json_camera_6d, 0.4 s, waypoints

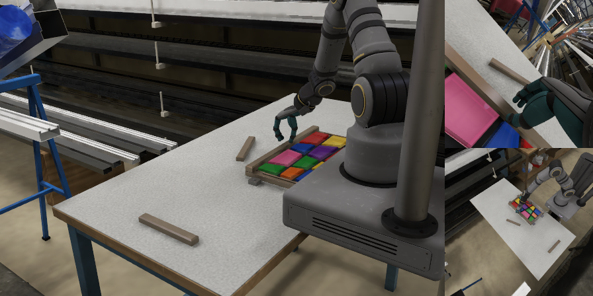R 191 -29 1367, 4 92 40, -77 -22 59, 23, tips 12 22 105, 18 57 106, 4 57 105. Base. Camera 575, -4 -92 -39
{"arm": {"position": [0.191, -0.029, 1.367], "rotation": [-0.631, 0.334, -0.700, -0.775, -0.222, 0.592], "gripper": 0.023, "thumb": [0.012, 0.022, 0.105], "index": [0.018, 0.057, 0.106], "middle": [0.004, 0.057, 0.105]}, "base": [0.000, 0.000, 0.000]}

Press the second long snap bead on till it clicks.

{"arm": {"position": [0.193, -0.026, 1.369], "rotation": [-0.632, 0.330, -0.702, -0.774, -0.218, 0.595], "gripper": 0.006, "thumb": [0.013, 0.030, 0.105], "index": [0.018, 0.047, 0.106], "middle": [0.003, 0.049, 0.105]}, "base": [0.000, 0.000, 0.000]}
